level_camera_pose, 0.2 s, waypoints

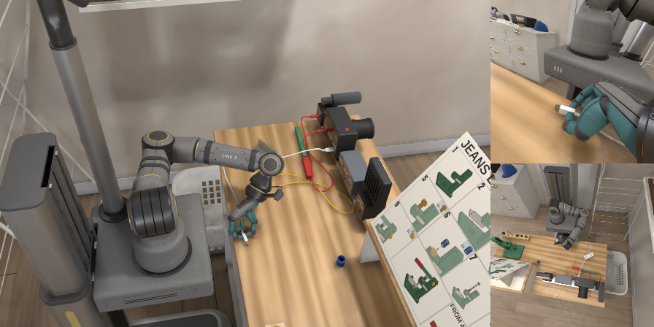R -6 1029 747, 13 84 -53, -97 1 -23, 0, tips 14 30 91, 16 46 93, 6 37 53. Base. Camera 1030, 0 70 71, 100 0 0
R498757437513584447403501477000t500500500i500500500m500500500 B500500500

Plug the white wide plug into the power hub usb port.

R499753438513584447403501477001t505523483i506478480m500501499 B500499500
